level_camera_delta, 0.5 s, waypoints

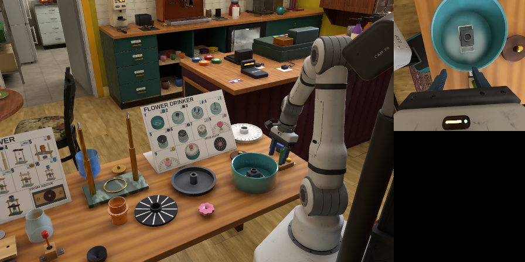R 319 708 1079, -18 98 -9, -45 0 89, 62. Base. Camera 818, -1 48 88, 100 1 0

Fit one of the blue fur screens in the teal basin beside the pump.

R671523522509506480500 B500500500
